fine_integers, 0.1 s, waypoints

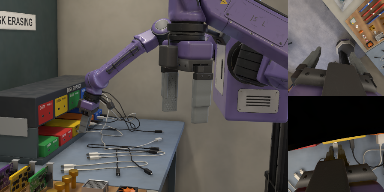R 622 -296 911, 26 -3 -96, -12 -99 0, 16. L 254 523 1161, 0 0 -100, 48 -88 0, 94. Base. Camera 281 1201 1292, 7 -99 -16, -100 -7 2
62212,-29626,91147,30928,-1887,4190,1581,25416,52280,116118,30408,7830,19,9400,0,0,0

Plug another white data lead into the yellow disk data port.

63097,-29745,91138,30958,-1672,4306,0,25612,52349,116070,30461,7626,12,9400,14,0,5
